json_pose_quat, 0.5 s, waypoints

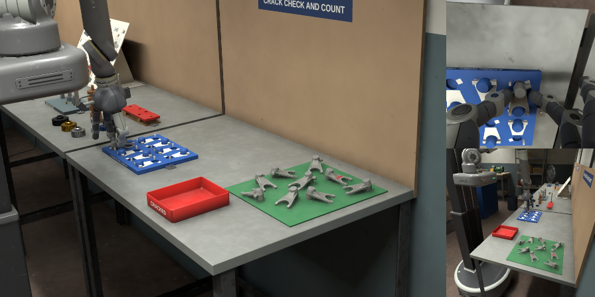R 361 373 36, 7 3 -100, -3 100 3, 26, tips 0 -25 175, 30 100 175, 0 24 178, -30 100 175. Base. Camera -252 -1370 652, 46 82 -34, 86 -50 -5
{"arm": {"position": [0.361, 0.373, 0.036], "rotation": [0.035, -0.016, 0.999, 0.016], "gripper": 0.026, "thumb": [0.000, -0.025, 0.175], "index": [0.030, 0.100, 0.175], "middle": [0.000, 0.024, 0.178], "ring": [-0.030, 0.100, 0.175]}, "base": [0.000, 0.000, 0.000]}

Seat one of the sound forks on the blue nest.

{"arm": {"position": [0.365, 0.364, 0.063], "rotation": [0.035, -0.020, 0.999, 0.015], "gripper": 0.032, "thumb": [0.000, -0.029, 0.176], "index": [0.030, 0.110, 0.169], "middle": [0.000, 0.026, 0.178], "ring": [-0.030, 0.110, 0.169]}}
